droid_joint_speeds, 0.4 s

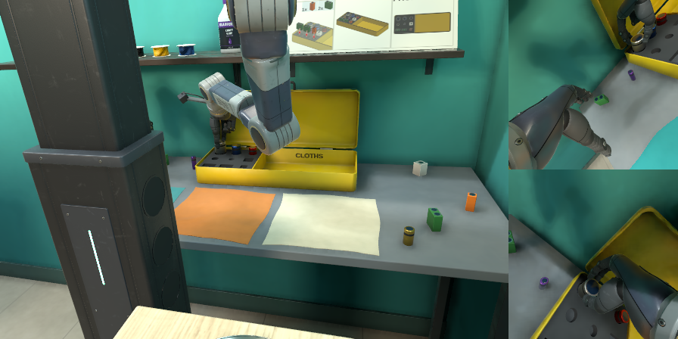R joints -13 32 -34 70 -4 -64 42, 540 76 89, 2 8 -100, 99 15 3, 31, tips 15 23 124, 24 68 125, 6 70 125, -10 43 56, -22 42 51. L joints 3 10 30 102 22 -85 -46, 448 315 117, 0 0 -100, -96 27 0, 96, tips 15 12 123, 21 -106 124, 4 -106 125, -13 -107 122, -28 -104 102. Torso joints 600. Base. Camera -551 -370 480, 88 27 -39, 26 -96 -6

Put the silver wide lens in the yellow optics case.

[0.00, -0.01, 0.00, -0.01, -0.01, 0.02, 0.01, 0.83, 0.000, 0.000, 0.000, 0.000, 0.000, 0.000, 0.000, 0.000, 0.000, 0.000, 0.000, 0.000, 0.000, 0.000, 0.000, 0.00, 0.00, 0.00, 0.00, 0.00, 0.00, 0.00, 0.00, 0.000, 0.000, 0.000, 0.000, 0.000, 0.000, 0.000, 0.000, 0.000, 0.000, 0.000, 0.000, 0.000, 0.000, 0.000, 0.000, 0.000, 0.000, 0.000]
